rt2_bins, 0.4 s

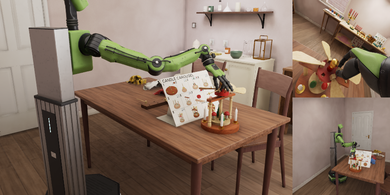R 462 -711 245, 6 0 -100, -30 -95 -2, 53, tips 20 39 124, 22 61 125, 4 153 102, -18 144 98. Base. Camera -974 -1356 672, 74 60 -30, 62 -78 -2

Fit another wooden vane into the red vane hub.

0 128 128 123 128 128 128 153 128 128 128 128 128 128 128 128 128 128 128 128 128 128 128
